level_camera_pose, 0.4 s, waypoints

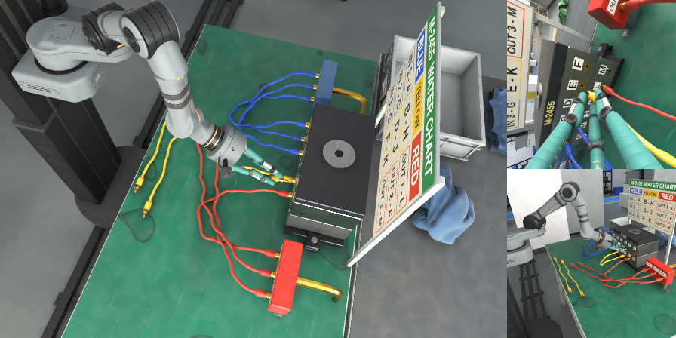R 109 926 484, 79 58 -19, -49 41 -77, 21. Base. Camera 1081, 5 88 48, 100 -6 0
R527731371579558481451541423021 B500500500

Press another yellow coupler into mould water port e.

R528732371579558481451541423012
